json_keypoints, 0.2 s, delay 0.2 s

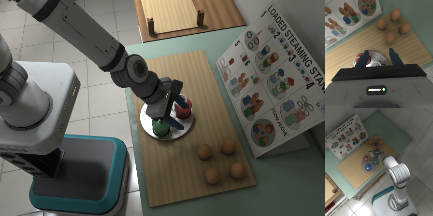R 581 -31 149, 58 -4 -82, -16 -98 -7, 60. Camera 581 -385 770, -8 52 -85, 100 9 -4
{"arm": {"points": [512.3, -26.8, 247.0, 588.0, 8.5, 151.9, 574.8, -70.5, 146.1]}}

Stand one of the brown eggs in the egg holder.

{"arm": {"points": [530.6, -87.2, 208.7, 612.2, -33.9, 127.9, 619.2, -113.8, 122.3]}}
